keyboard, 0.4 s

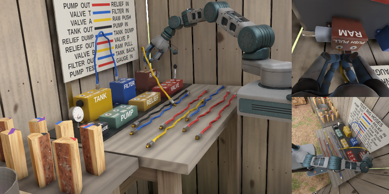R -7 281 1860, -63 76 14, -72 -50 -48, 5, tips 0 -8 157, 9 0 157, 0 16 156, -17 0 156. Base. Camera 445, -2 26 97, 100 7 0

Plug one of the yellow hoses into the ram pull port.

> f9 x5
